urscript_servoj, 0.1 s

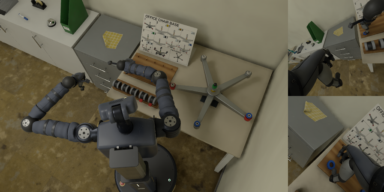R joints 83 -3 -102 55 -127 72 -92, 677 34 806, 0 0 -100, 94 -33 0, 27, tips 16 18 107, 16 76 108, 6 43 74, -10 40 66, -22 39 60. L joints 110 80 -96 129 74 -73 49, 460 309 992, 0 0 -100, -100 4 0, 28, tips 16 -17 107, 16 -77 107, 6 -43 74, -10 -40 66, -21 -39 60. Torso joints 615. Base. Camera -367 -190 2300, 47 7 -88, -5 -99 -11
servoj([1.4558, -0.0444, -1.7839, 0.9580, -2.2134, 1.2497, -1.5978]) # right
rq_move(184) # right
set_thumb([0.016, 0.018, 0.107]) # right
set_index([0.016, 0.076, 0.108]) # right
set_middle([0.006, 0.043, 0.074]) # right
set_ring([-0.010, 0.040, 0.066]) # right
set_little([-0.022, 0.039, 0.060]) # right
servoj([1.9132, 1.4004, -1.6741, 2.2449, 1.2920, -1.2760, 0.8497]) # left
rq_move(181) # left
set_thumb([0.016, -0.017, 0.107]) # left
set_index([0.016, -0.077, 0.107]) # left
set_middle([0.006, -0.043, 0.074]) # left
set_ring([-0.010, -0.040, 0.066]) # left
set_little([-0.021, -0.039, 0.060]) # left
set_torso([0.615])
set_base([0.000, 0.000, 0.0000])

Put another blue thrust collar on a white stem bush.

servoj([1.3742, -0.0493, -1.7118, 0.9201, -2.3144, 1.2484, -1.6223]) # right
set_thumb([0.017, 0.018, 0.107]) # right
set_middle([0.006, 0.043, 0.073]) # right
set_little([-0.021, 0.039, 0.060]) # right
servoj([1.9120, 1.4002, -1.6751, 2.2454, 1.2902, -1.2749, 0.8508]) # left
set_thumb([0.015, -0.016, 0.107]) # left
set_index([0.016, -0.077, 0.108]) # left
set_base([0.000, 0.000, 0.0004])
